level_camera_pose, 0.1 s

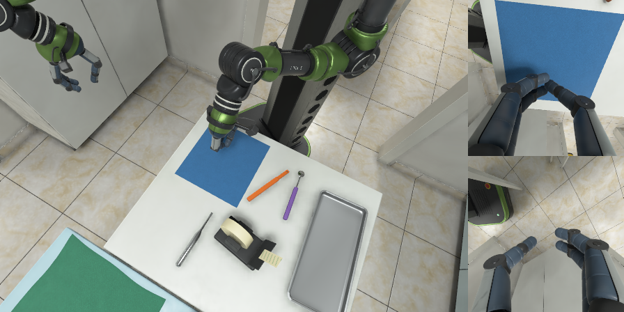R -359 527 472, 0 100 0, -87 0 -50, 29, tips 0 -23 145, 12 22 146, -12 22 146. L 10 601 341, 1 100 2, -48 3 -88, 0, tips 0 6 145, 12 -3 146, -12 -3 146. Base. Camera 669, 6 89 45, 100 -7 0
R410632368500600500413500450029t500500500i500500500m500500500 L502650335501600502452503412000t500500500i500500500m500500500 B500500500

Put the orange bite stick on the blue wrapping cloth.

L505649333501600502459503409008t500510500i500489500m500489500
